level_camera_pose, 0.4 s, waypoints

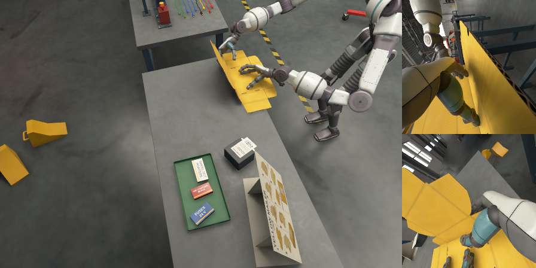R 81 1271 1500, 15 26 -95, -92 39 -4, 61, tips 22 17 153, 30 99 154, 5 99 154. L 186 1332 1378, -88 45 -16, 22 8 -97, 119, tips 18 13 151, 30 -125 155, 6 -130 154. Base. Camera 2149, -6 81 58, 100 8 0
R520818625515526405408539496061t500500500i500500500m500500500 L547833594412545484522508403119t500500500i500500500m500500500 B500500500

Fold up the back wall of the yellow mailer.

R533817627505537407400506498057i500499500m501492499 L546836594413546482523506403106t508496502i505514503
